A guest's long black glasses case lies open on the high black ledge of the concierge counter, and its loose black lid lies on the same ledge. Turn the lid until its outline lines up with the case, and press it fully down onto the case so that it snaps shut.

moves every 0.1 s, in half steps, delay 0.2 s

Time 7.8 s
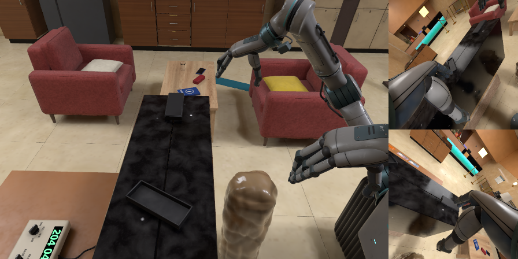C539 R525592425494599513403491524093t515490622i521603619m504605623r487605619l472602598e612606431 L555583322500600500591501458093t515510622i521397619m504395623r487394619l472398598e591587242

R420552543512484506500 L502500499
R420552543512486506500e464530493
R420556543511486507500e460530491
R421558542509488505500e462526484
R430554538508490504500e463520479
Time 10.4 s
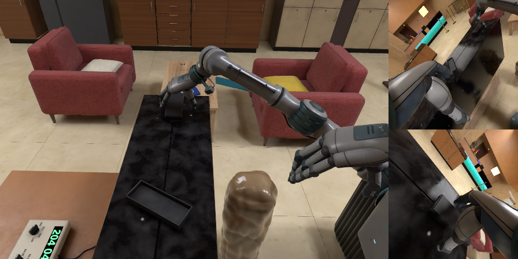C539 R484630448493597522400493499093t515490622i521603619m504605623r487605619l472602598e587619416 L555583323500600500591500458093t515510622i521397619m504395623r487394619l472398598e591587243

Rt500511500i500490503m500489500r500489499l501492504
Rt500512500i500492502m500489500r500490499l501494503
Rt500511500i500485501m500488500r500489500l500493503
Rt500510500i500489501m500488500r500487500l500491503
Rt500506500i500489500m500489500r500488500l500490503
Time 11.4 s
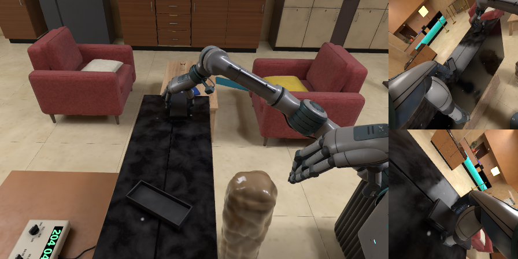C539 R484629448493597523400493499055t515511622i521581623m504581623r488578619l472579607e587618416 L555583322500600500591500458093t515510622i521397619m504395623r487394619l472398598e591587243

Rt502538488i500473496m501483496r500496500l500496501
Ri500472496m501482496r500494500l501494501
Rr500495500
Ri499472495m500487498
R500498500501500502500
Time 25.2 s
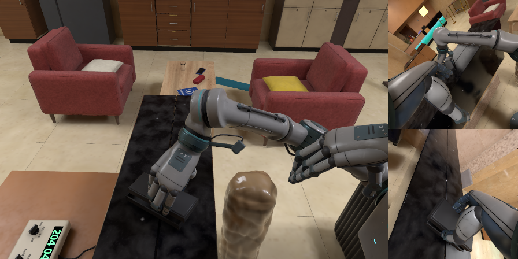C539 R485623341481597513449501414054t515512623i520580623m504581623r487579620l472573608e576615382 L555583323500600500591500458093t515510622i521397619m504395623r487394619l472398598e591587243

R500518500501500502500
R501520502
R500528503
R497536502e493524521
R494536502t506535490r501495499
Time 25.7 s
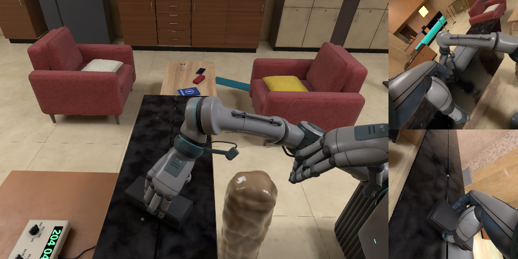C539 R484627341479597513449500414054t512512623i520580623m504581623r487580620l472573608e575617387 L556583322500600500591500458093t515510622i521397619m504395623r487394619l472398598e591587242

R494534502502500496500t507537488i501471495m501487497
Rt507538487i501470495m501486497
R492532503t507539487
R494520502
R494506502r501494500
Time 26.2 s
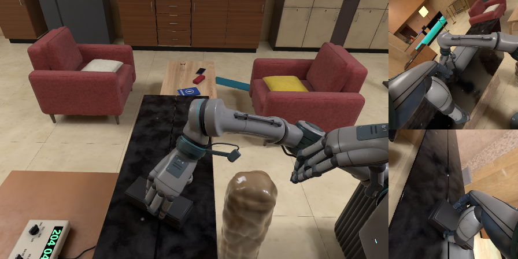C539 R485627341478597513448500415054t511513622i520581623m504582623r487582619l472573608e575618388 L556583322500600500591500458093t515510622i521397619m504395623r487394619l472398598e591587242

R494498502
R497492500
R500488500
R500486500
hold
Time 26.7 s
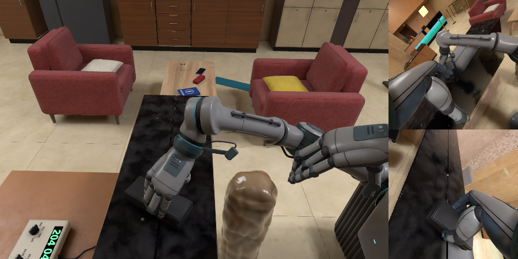C539 R484626342480597514448501414054t514512623i521581623m505582623r487580619l472573608e575616384 L555583322500600500591500458093t515510622i521397619m504395623r487394619l472398598e591587243

R502496499
hold
Rt502540486
R500502500
R500506500
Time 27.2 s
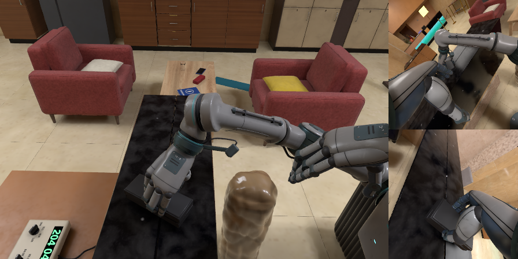C539 R484624342480597514448502414054t514512623i521581623m505582623r487580619l472573608e576615382 L555583322500600500591500458093t515510622i521397619m504395623r487394619l472398598e591587243

R500510500
R500510500
R500508500
R500504500
hold
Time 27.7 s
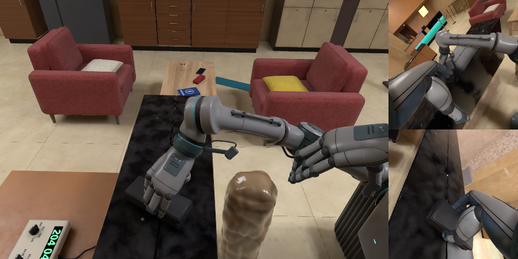C539 R484626342480597514448502414054t513512623i521580623m505582623r487580619l472573608e575617385 L555583322500600500591500458093t515510622i521397619m504395623r487394619l472398598e591587243

Rt502539486
hold
Rt501532492i499477497m500490498r501496500
Rt500511499i500492500m500496500r500499500
Rt500499500i500501500m500501500r500501500l500501500
Rt500497500i500503500m500503500r500503500l500503500
Rt500496499i500505500m500505500r500505500l500506499
Rt501485498i500515498m500515500r500513500l500518495
Rt502488499i500512498m500510500
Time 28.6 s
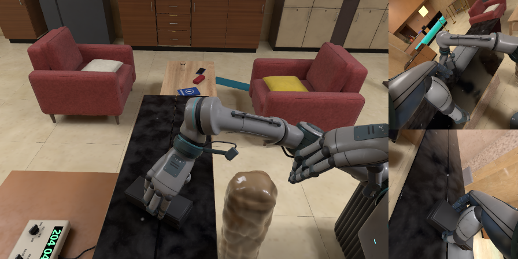C539 R484627341480597514448501414059t513509623i521583623m505584623r487583620l472575608e575617385 L555583322500600500591500458093t515510622i521397619m504395623r487394619l472398598e591587243

R500500500t502494500i500506499m499505500
R500498500t501502500l500505498
R501484502498500504500
R503468500498500507500
R512450503497500510500t500501500
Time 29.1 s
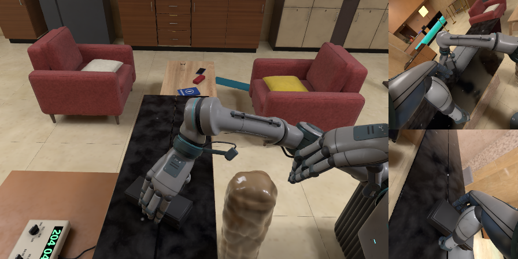C539 R484626342480597514448501414080t515500622i521594622m504594623r487595620l472593603e575616385 L555583322500600500591500458093t515510622i521397619m504395623r487394619l472398598e591587243

R528438506499500508500
R553440512500500503500e515484542
R571448515501500494500
R571456518501500492500
R564462516501500492500
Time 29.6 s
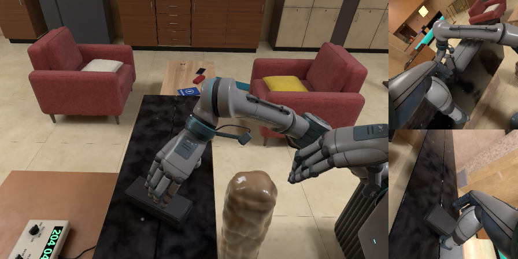C539 R492612343475596512448497414078t515501622i521594622m504594623r487595620l472593603e579611394 L555583322500600500591500458093t515510622i521397619m504395623r487394619l472398598e591587243

R549474510502500493500
R532482505
R515492503500500497500
hold
hold
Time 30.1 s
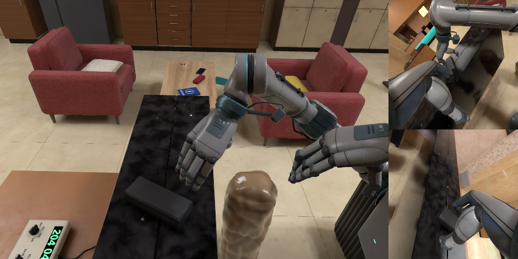C539 R506604346479597514448501414078t515501622i521594622m504594623r487595620l472593603e584608400 L555583322500600500591500458093t515510622i521397619m504395623r487394619l472398598e591587243

hold
hold
hold
hold
hold
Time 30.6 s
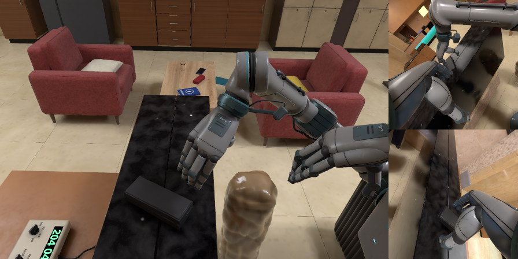C539 R506604347480597513448501414078t515501622i521594622m504594623r487595620l472593603e584608400 L555583322500600500591500458093t515510622i521397619m504395623r487394619l472398598e591587243

hold
hold
hold
hold
hold
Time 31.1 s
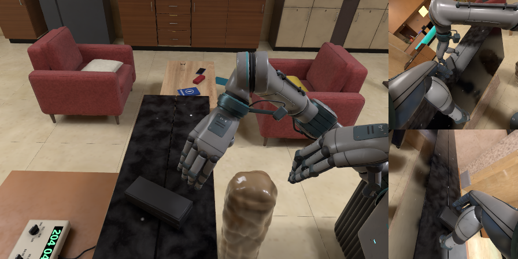C539 R506604347480597513448501414078t515501622i521594622m504594623r487595620l472593603e584608400 L555583323500600500591500458093t515510622i521397619m504395623r487394619l472398598e591587243

done
